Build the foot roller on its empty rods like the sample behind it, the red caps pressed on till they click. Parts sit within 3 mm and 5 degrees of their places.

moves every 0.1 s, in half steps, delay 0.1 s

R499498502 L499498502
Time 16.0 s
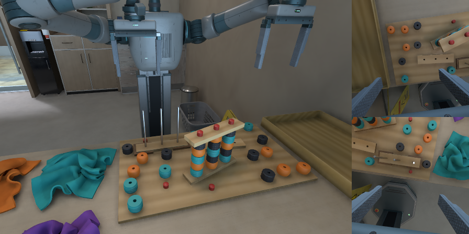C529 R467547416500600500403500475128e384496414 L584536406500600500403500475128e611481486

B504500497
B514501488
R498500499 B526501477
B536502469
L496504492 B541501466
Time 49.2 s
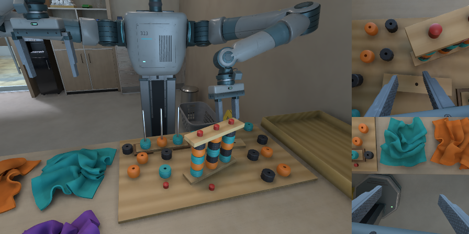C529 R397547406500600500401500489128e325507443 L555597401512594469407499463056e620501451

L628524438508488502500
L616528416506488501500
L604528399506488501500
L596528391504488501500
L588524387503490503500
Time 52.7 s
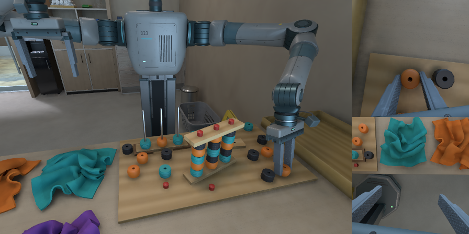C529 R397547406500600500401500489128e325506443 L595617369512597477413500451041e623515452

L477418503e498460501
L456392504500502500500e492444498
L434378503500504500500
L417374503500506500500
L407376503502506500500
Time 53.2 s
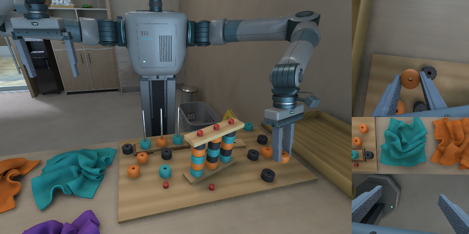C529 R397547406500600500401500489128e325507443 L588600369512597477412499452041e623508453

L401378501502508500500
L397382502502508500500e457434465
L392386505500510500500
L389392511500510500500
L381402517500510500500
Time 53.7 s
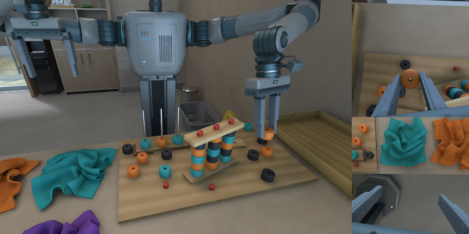C529 R397547406500600500401500489128e325507443 L568577369511597476410499457041e617495449

L373422523500510500500
L365444534500510500500e433450451
L359464541500510500500e428456448
L355480548500512500500e421462444
L352492551502512500500e415472441
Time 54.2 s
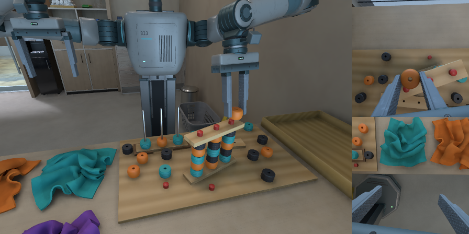C529 R397547406500600500401500489128e325506443 L543564374510596476407500463041e606484441

L354498554502510500500e411474442
L355504556502510500500e403478440
L355506556500508502500e398478443
L355508556500508502500
L355510556500508502500
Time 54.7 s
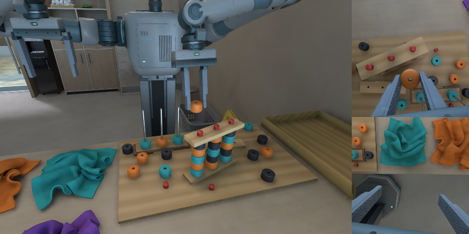C529 R396547406500600500401500489128e325506443 L511565385508597475405500470041e584477427

L356512554500508500500
L356516552500508500500
L359520551e367500454
L363522548501506502500e369502463
L384520540e386506471
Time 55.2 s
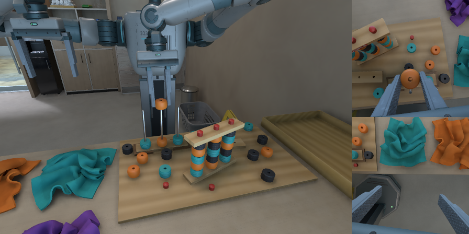C529 R396547406500600500401500489128e325506443 L485567394508597475403501474041e564476419

L410518532
L446512520
hold
hold
L499498504
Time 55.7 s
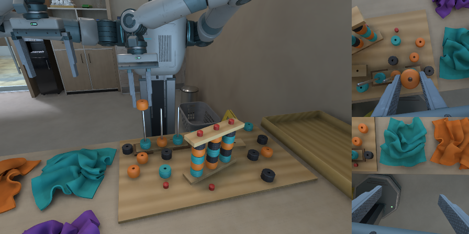C529 R396547406500600500401500489128e326506443 L471571398506597475403500475041e547477415

hold
hold
L501502502
L503508503
L503512503
L503514503
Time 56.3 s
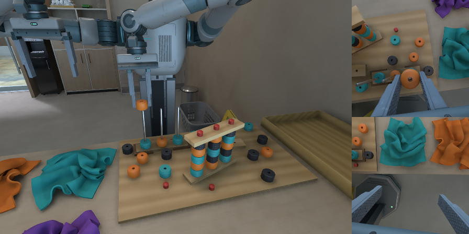C529 R396547406500600500401500489128e325506443 L471571398506597475403500475041e547478415

L501514502
L501516502
hold
L501508502
hold
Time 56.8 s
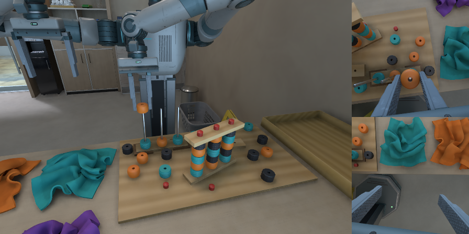C529 R397547406500600500401500489128e325506443 L471574398506597475403500475041e547479414

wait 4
L503498503
hold
hold
L503526503
L503556503
L501594502
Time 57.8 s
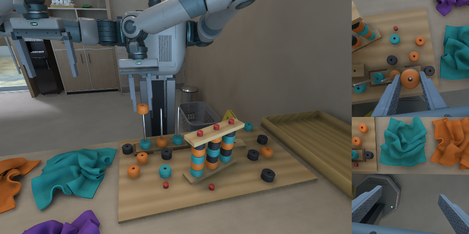C529 R396547406500600500401500489128e325506443 L471576398506597476403500475041e546482413

L501618502e473576473
L501630502
L501626502498500500500
L501602502
L501574502
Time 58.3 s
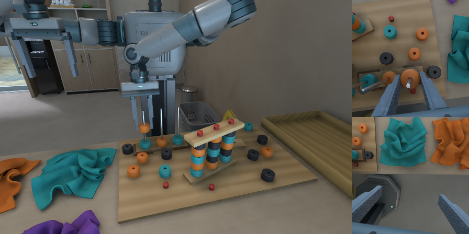C529 R396547406500600500401500489128e325506443 L471599398507597475403500475041e542497408

L501542502
hold
hold
hold
hold
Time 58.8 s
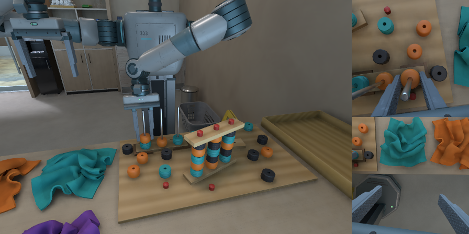C529 R396547406500600500401500489128e325506443 L471607398507597475403500475041e541501407

L501498502500500500515
hold
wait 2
L501494502
L501476504
L501450506
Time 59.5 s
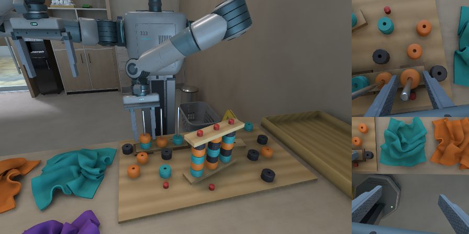C529 R396547406500600500401500489128e325506443 L471606398507597475403500475056e541500407

L498412510
L499382512e513418522
L501358513e520402529
L507350516e527400535
L525360516e542408539
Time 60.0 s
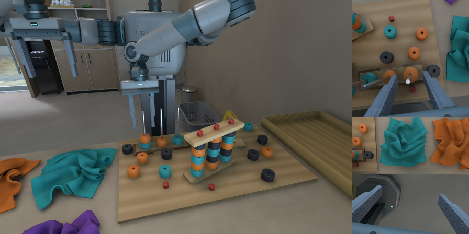C529 R396547406500600500401500489128e325506443 L471590400507597475403500475056e543489410

L548378515
L585412516
L618442515
L640470515
L653488514e650502552
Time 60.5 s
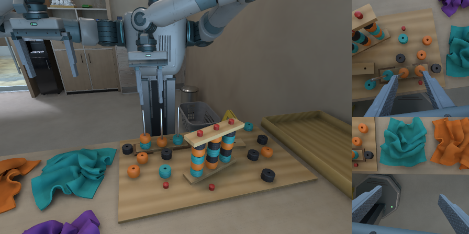C529 R396547406500600500401500489128e325506443 L484568402506597475403500475056e563474420

L655502512e651512558
L657512513e649520566
L655524514e646534569
L653534515e643544575
L650546517e636556577
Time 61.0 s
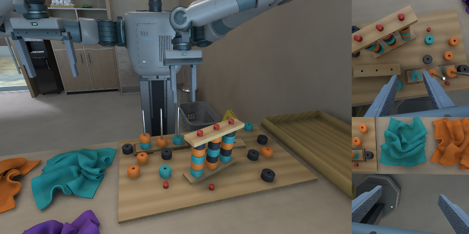C529 R396547406500600500401500489128e325507443 L514569404506597475403500476056e593478433

L648554518e630562584
L645562520e623568589
L641566519e615570595
L641568519e609572604
L641570519e599572610
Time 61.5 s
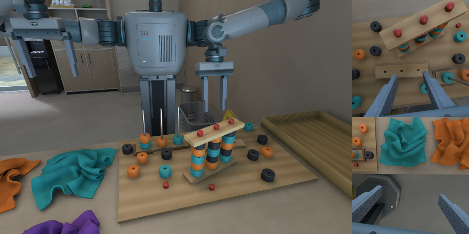C529 R397547406500600500401500489128e325506443 L540579407506597475403500476056e613488447

L641570521e593572619
L639570521498500500500
L639570521e576586629
L641568521e564584630
L640566523
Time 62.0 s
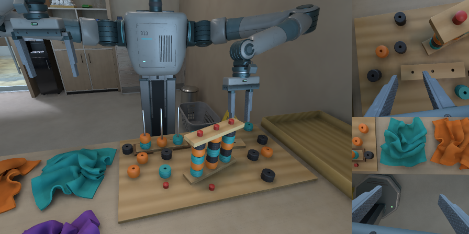C529 R397547406500600500401500489128e325507443 L570594410506597475403499476056e635507476

L635562522
L615552519e527554595
L589540515
L557524511
hold
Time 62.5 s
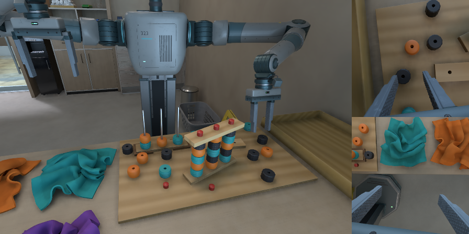C529 R397547406500600500401500489128e325506443 L592605414506597475403499476056e641517495

hold
hold
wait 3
L498498501
L496498501
hold
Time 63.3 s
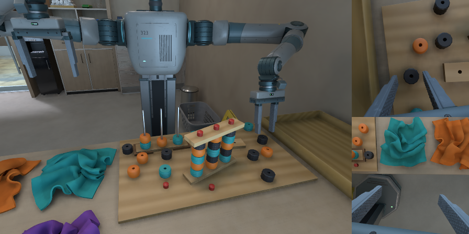C529 R397547406500600500401500489128e325506443 L595606414506596474403500476056e641517496

hold
hold
hold
L500516500
L500534498
L501552496
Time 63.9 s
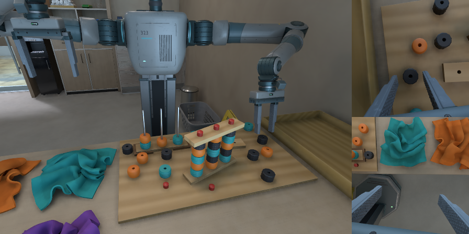C529 R397547406500600500401500489128e325506443 L594607414506596474403500476056e641517495

L501558496
L500548500
L500532502
hold
hold
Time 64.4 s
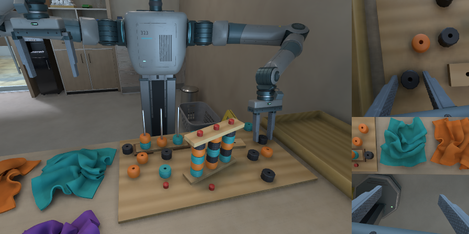C529 R397547406500600500401500489128e325506443 L595616413506597475403500476056e640520492

hold
L500498500500500500460
L500498500500500500460
L500498502500500500460
L500498502500500500490
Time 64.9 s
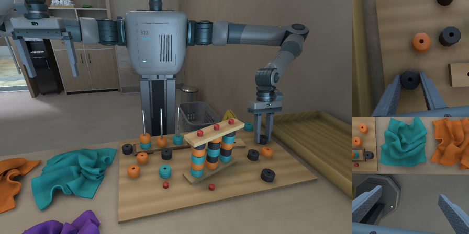C529 R397547406500600500401500489128e325506443 L595617413506597475403500476040e640520492

L498494501500500500490
L496478501500500500490
L490456500
L466430496
L440412494e492466465
L411406487
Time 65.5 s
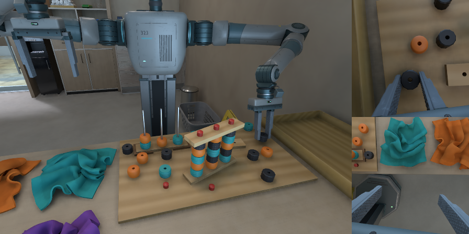C529 R397547406500600500401500489128e325506443 L592611413506597474403499476040e640518491

L391412483
L379420480
L374424478e452448380
L371428480e441444375
L369430479e429440372
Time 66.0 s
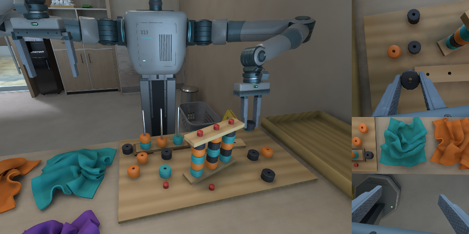C529 R397547406500600500401500489128e325506443 L571594409506596474403500475040e633508471

L369432481e421440374
L366434483
L366434485
L365436487
L365436489e391438396
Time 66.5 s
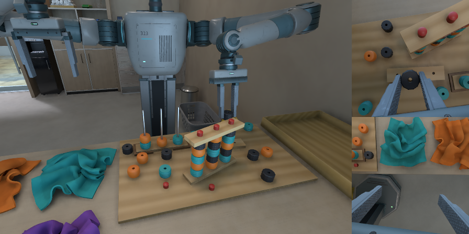C529 R397547406500600500401500489128e325506443 L548583405507596475403500475039e620499452

L365438491500500500500
L364442493
L361446496
L359456497e368454422
L356468499e363462427
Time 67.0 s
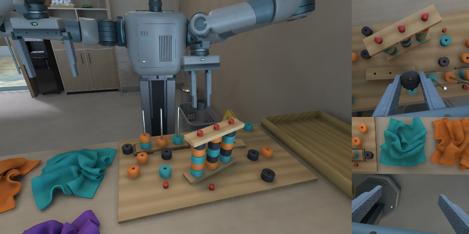C529 R396547406500600500401500489128e325506443 L521571402507596475403501475039e598487433

L358488501e360476432
L364504503e365492437
L386514504
L413518504
L448512504
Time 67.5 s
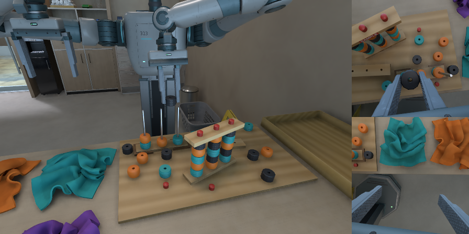C529 R396547406500600500401500489128e325506443 L494569402508597475403501475039e571482419

L474508504
hold
hold
hold
hold
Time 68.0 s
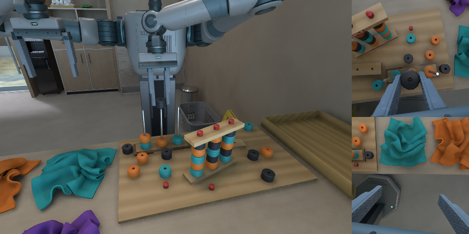C529 R397547406500600500401500489128e325506443 L487571402507597475403500475039e564483416

hold
hold
L506498501
hold
hold
hold
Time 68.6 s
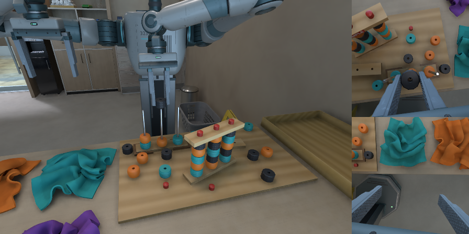C529 R396547406500600500401500489128e325506443 L487571402507597475403500475039e565483417

hold
L501502504
L501508504
L501512504
L501514502
L501514502
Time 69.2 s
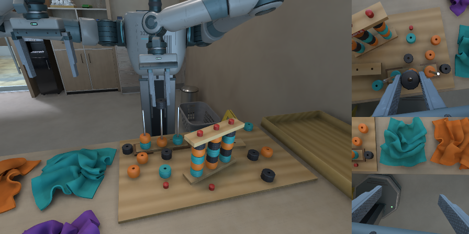C529 R396547406500600500401500489128e325506443 L487572402507597475403500475039e565484416

L501516502
hold
hold
L501502502
hold
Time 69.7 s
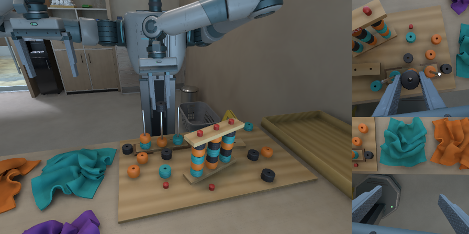C529 R396547406500600500401500489128e325506443 L487574402507597475403500475039e564486415

hold
hold
L501526502
L501556502
L501594502e491562477
L501618502e486580474
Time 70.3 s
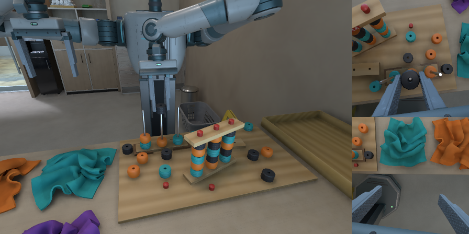C529 R396547406500600500401500489128e325506443 L487580402507597475403501475039e563491414

L501630502e486590474
L501626502e483590477
L501602502
L501574504
L501542504
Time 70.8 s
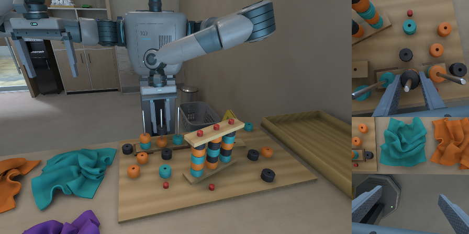C529 R396547406500600500401500489128e325506443 L487603402507597475403501475039e560506409

hold
L501506502
hold
hold
hold
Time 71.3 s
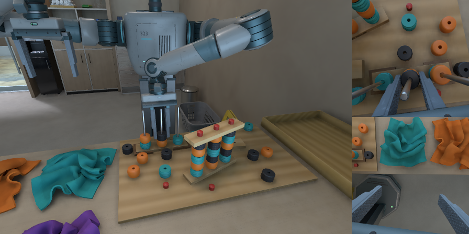C529 R396547406500600500401500489128e325506443 L487607402507597475403500475039e560508409

L501498502500500500517
hold
hold
hold
L503488497
L508470485
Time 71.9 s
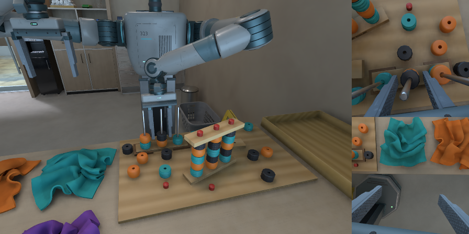C529 R396547406500600500401500489128e325507443 L487607402507597475403501475056e560508409

L514442468
L524414450500502500500
L541396440500506500500
L564390439500510500500
L583390446500512502500
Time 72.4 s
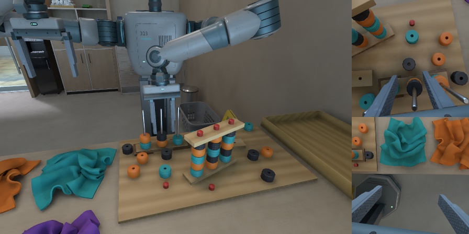C529 R396547406500600500401500489128e325506443 L493592393506597475402501478056e568498413

L600396452500514502500e607438562
L609402456500516500500e611450567
L617408458500518500500e610460573
L621418457500520500500
L626430452500522500500
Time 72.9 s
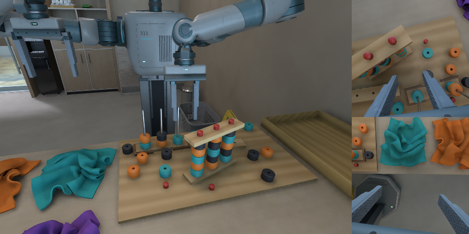C529 R396547406500600500401500489128e325507443 L513573384503597474401500489056e590488427

L632446445500522500500
L635462441498524500500
L638478438498524500500e576522559
L638492436498524500500
L636510440500524498500
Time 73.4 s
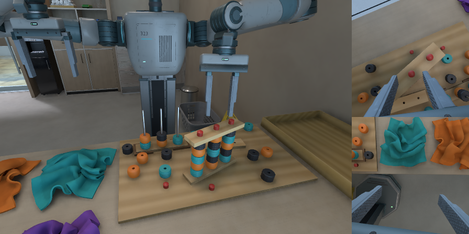C529 R397547406500600500401500489128e325507443 L536566373499597474400499503056e605490438

L632534447500522498500
L623562459499522498500
L612590471498520500500
L599608480498518500500e535564525
L591620489498516500500
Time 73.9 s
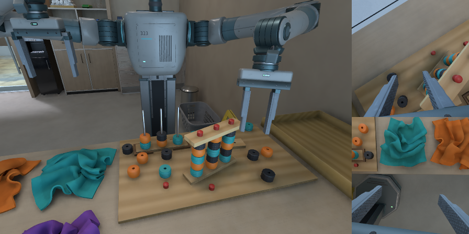C529 R397547406500600500401500489128e325506443 L560576364495597475402499518056e616499446

L583626495498514500500
L577628498498512500500
L566618499
L551598502500506500500
L534568502
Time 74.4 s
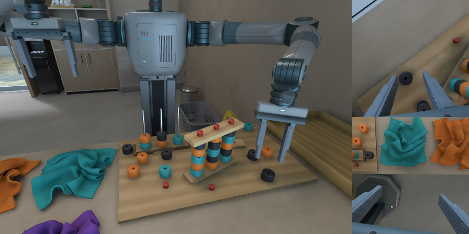C529 R397547406500600500401500489128e325507443 L576602362492597475404499527056e622514451

L518538502
hold
L501504502499500498500
hold
hold
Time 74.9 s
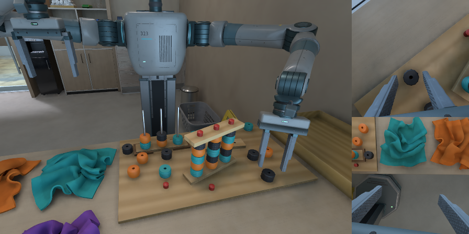C529 R397547406500600500401500489128e325507443 L579607362493597475404500528056e622517451

hold
hold
hold
hold
L498498501
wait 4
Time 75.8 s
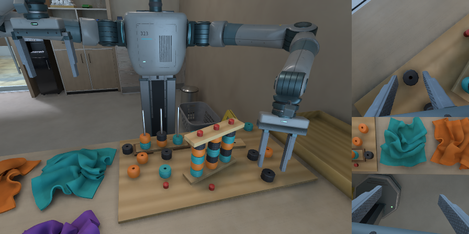C529 R397547406500600500401500489128e325507443 L578607362493597475404500528056e622517451

L499514504e496504493
L499532504e494510492
L499550504
L501558504
L501546502
L501530502
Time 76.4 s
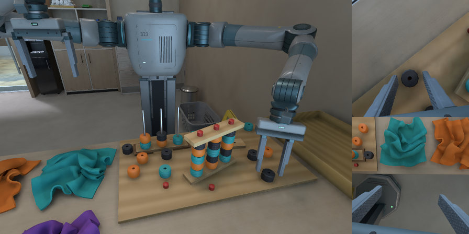C529 R397547406500600500401500489128e326507443 L578614362493597475404500528056e621520449

L501516502
hold
hold
L500498502500500500460
L500498502500500500460
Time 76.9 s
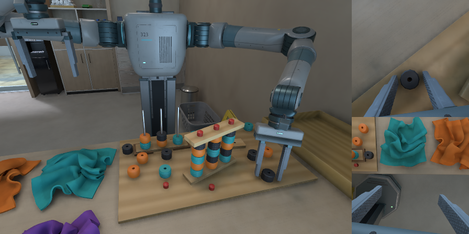C529 R397547406500600500401500489128e326507443 L578617362493597475404500528056e621521449

L500498502500500500460
L500498502500500500490
L500494502500500500490
L499476504500500500490
L500452510
L497422532500496502500
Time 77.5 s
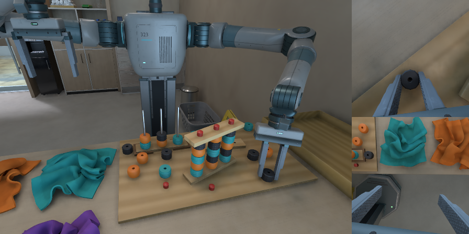C529 R397547406500600500401500489128e326507443 L578616362493597475404500528037e622520450

L492402560500490500500
L481400590500486500500e539450563
L472408610500484500500e538454566
L458424624502482500500e533464561
L445434627502480500500e525470551
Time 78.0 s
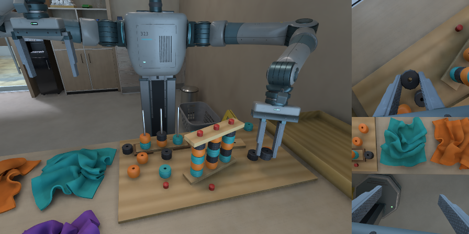C529 R397547406500600500401500489128e325506443 L575598376495596474402500520037e629511461

L432438624502478500500e518476537
L421438617502478500500e505470515
L406438603502476500500e487464485
L391436585502474500500
L378436566502474500500
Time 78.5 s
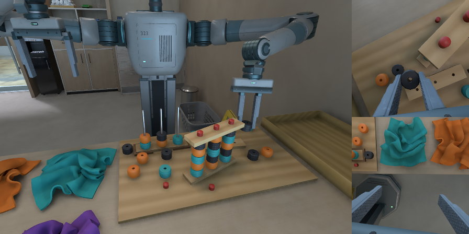C529 R397547406500600500401500489128e325507443 L561586398499596474400500505037e629505464

L369438549502474500500
L363440533502476500500e408436386
L359442524500476502500e390432382
L357446515500478502500e374434382
L354452511500478502500e364436388
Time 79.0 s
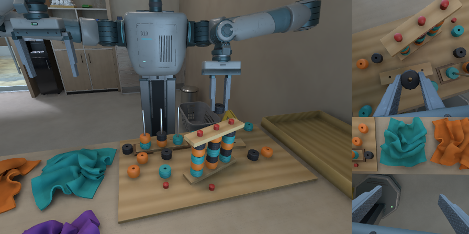C529 R397547406500600500401500489128e325507443 L538576405503597474401500490037e616496447

L355466507500480500500
L357478503500484500500
L378494502500488502500
L407504503
L444508503
